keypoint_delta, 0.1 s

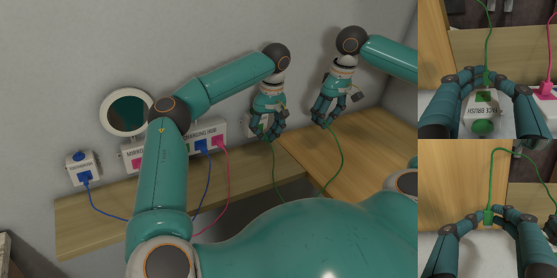R 332 512 732, -6 100 -3, -89 -6 -45, 12, tips 0 -14 145, 12 15 146, -12 16 146. L 155 538 699, 0 100 -1, -96 0 -30, 5, tips 0 10 145, 12 -12 147, -12 -12 147. Base. Camera 641, -1 62 79, 100 1 0

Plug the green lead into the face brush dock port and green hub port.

R500500501491500495512502506t500515493i500487495m500487495 L503508519504500501495500499t500476487i500520491m500520491 B500500500
